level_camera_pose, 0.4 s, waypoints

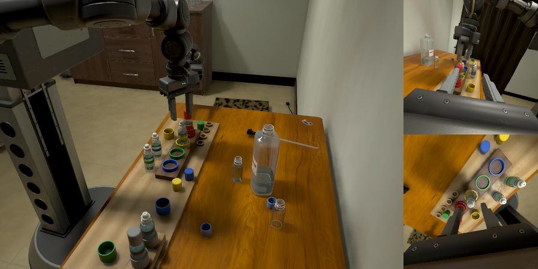R -70 447 799, 0 100 0, -78 0 -62, 46. L -73 430 996, -14 0 -99, -99 0 14, 52. Base. Camera 590, -1 55 84, 100 2 0
R482612450500600500422500438046 L482607499486500401401500514052 B500500500

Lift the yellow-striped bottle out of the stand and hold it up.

R482627450 L482608499
